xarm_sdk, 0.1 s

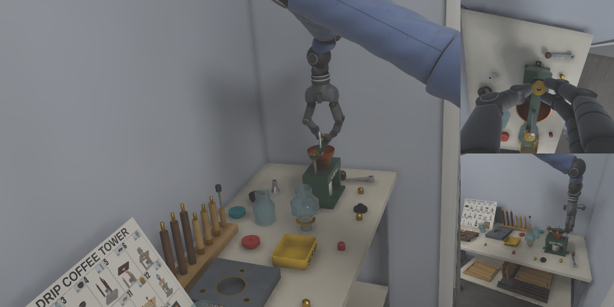R 374 -969 988, -1 0 -100, -96 28 1, 16, tips 0 -20 176, 15 21 178, -15 16 177. Base. Camera 506 687 1620, 11 -92 -37, -99 -6 -13
arm.set_servo_cartesian([373.8, -968.7, 987.8, 179.4, -0.1, -106.3])
arm.set_gripper_position(89)
arm.move_thumb(0.0, -20.0, 175.8)
arm.move_index(15.2, 20.6, 178.1)
arm.move_middle(-15.2, 16.2, 177.5)
base.move(0.0, 0.0, 0.0)

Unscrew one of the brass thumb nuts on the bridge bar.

arm.set_servo_cartesian([373.6, -968.6, 988.8, 179.6, 0.4, -79.8])
arm.set_gripper_position(5)
arm.move_thumb(0.0, -11.1, 172.5)
arm.move_index(15.2, 12.1, 175.2)
arm.move_middle(-15.2, 10.7, 175.5)
base.move(0.0, -0.1, 0.0)
